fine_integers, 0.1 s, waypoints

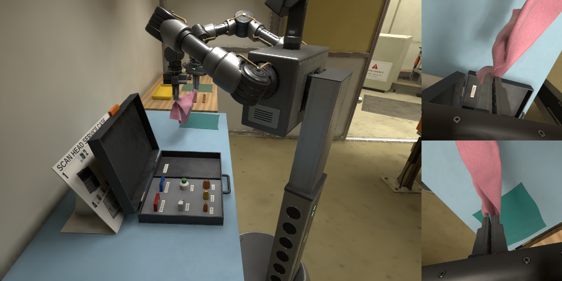R 600 -122 278, -1 0 -100, 98 19 -1, 2. L 557 85 280, -1 0 -100, -78 -63 1, 3. Base. Camera -295 965 697, 51 -72 -47, -80 -60 3
60009,-12206,27809,-19991,-24127,28,231,55697,8522,28018,28267,-13570,-179,270,0,0,0

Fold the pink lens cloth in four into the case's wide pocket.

65943,-12515,25883,-19546,-24578,-98,29,62060,8388,26459,28534,-13116,-11,462,-6,0,2
